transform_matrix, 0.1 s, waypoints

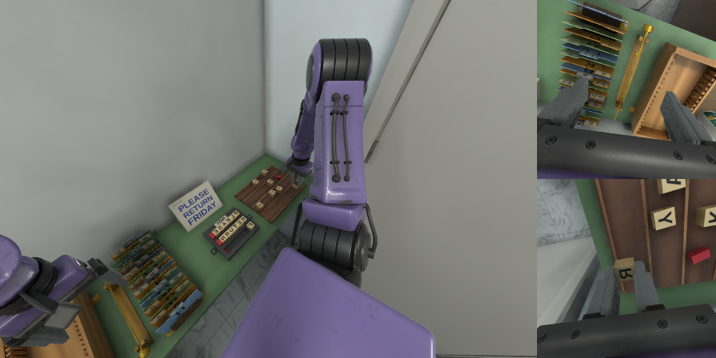R 273 -589 56, 0 0 -100, 99 -12 0, 23. L 420 59 212, 0 0 -100, 0 100 0, 94. Base. Head -58 46. Camera 93 -68 632, 37 -59 -72, -85 -53 0
right matrix: 0.123 0.992 0.001 0.273 0.992 -0.123 -0.004 -0.589 -0.004 0.002 -1.000 0.056; gripper: 0.023
left matrix: -1.000 0.000 0.000 0.420 0.000 1.000 0.001 0.059 0.000 0.001 -1.000 0.212; gripper: 0.094
base: 0.000 0.000 0.000
head: -1.011 0.802

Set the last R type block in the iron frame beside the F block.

right matrix: -0.523 0.852 -0.004 0.288 0.852 0.523 0.002 -0.525 0.004 -0.002 -1.000 0.064; gripper: 0.013
left matrix: -1.000 0.000 0.000 0.420 0.000 1.000 0.000 0.059 0.000 0.000 -1.000 0.212
head: -1.005 0.802
